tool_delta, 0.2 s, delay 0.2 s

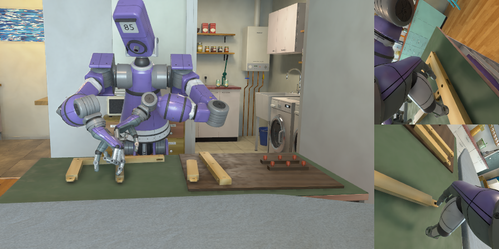R -255 341 1097, -14 96 -25, 98 10 -19, 38, tips 15 10 124, 15 84 125, 7 43 74, -10 40 66. L -243 333 1346, 9 88 -46, 98 0 20, 47, tips 15 -4 124, 15 -89 125, 6 -44 74, -10 -40 66. Base. Camera 1243, 0 17 99, 100 -1 0

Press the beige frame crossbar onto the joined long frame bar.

R508504511500500500501t500499500i500500500m500500500r500500500 L532504510500508500499t500500500i500500500m500500500r500499499 B500500500
